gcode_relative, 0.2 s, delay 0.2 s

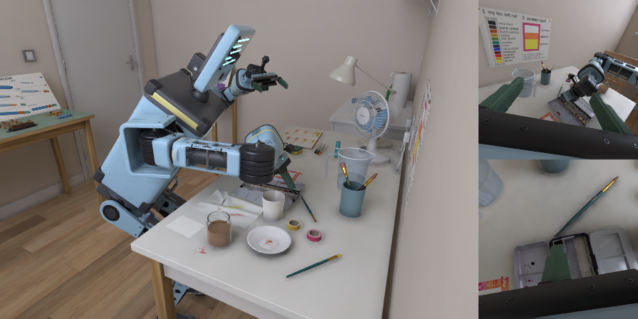R 517 -71 36, 54 -17 -82, -30 -96 0, 0. L 418 236 342, 48 -86 -19, -88 -48 -6, 110. Base. Camera 495 -1093 573, -15 91 -39, 99 16 -1

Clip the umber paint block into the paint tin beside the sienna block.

T1 G91 G1 X0.0 Y0.0 Z-5.1 A0.0 B0.0 C0.0 S0.3
